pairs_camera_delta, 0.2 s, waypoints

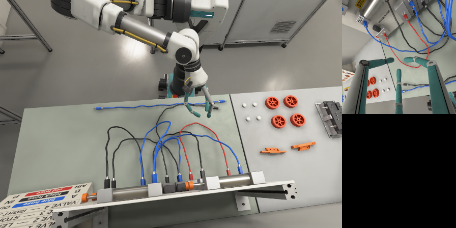R 138 -4 760, 30 76 57, -51 -38 77, 35, tips 0 -23 200, 21 12 200, -21 12 200. Base. Camera 904, 6 -37 -93

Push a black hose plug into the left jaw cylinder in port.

position x=+34 y=-32 z=+29 rotation rx=+6.2 ry=-8.0 rz=-8.5 grip=-1 thumb thumb_x=+0 thumb_y=-1 thumb_z=+0 index index_x=+0 index_y=+0 index_z=+0 middle middle_x=+0 middle_y=+0 middle_z=+0 | base forward=+0 left=+0 turn_left=+0.0
